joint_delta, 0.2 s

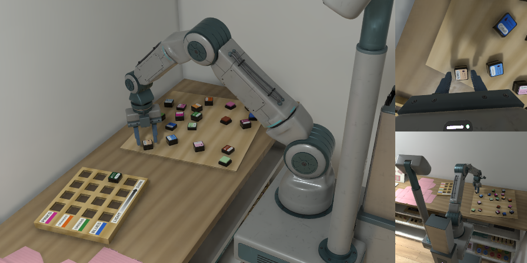R joints -7 41 -15 90 12 50 34, 628 -29 39, 0 -1 -100, -72 -70 0, 46. Torso joints 505. Base. Camera -219 945 877, 46 -70 -54, -85 -52 -5

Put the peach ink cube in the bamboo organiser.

R501504502505502491499500 B500500500
